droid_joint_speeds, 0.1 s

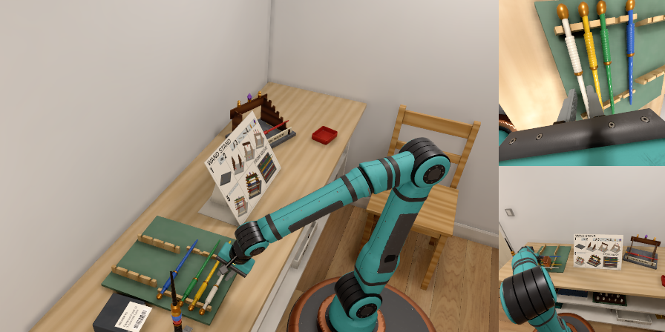R joints -41 -15 130 -20 47 138, 463 277 831, 41 3 -91, 91 7 41, 19. Camera -17 1121 2004, 34 -72 -60, -90 -44 2

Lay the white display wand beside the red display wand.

[0.03, 0.09, 0.04, -0.03, -0.14, 0.03, 0.82]
